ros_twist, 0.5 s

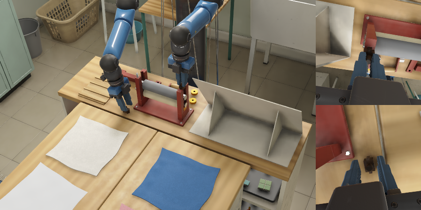R 627 -219 43, 9 22 -97, 93 -38 0, 32. L 639 34 203, 0 1 -100, -39 -92 -1, 11. Base. Camera 1963 204 1342, -71 -15 -69, -14 99 -7

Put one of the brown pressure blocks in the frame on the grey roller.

right_twist: {linear: {x: 0.001, y: 0.000, z: -0.009}, angular: {x: 0.00, y: 0.00, z: 0.00}}
right_gripper: {position: 0.032}
left_twist: {linear: {x: 0.000, y: 0.000, z: -0.023}, angular: {x: 0.00, y: 0.00, z: 0.00}}
left_gripper: {position: 0.006}
cmd_vel: {linear: {x: 0.000, y: 0.000}, angular: {z: 0.000}}
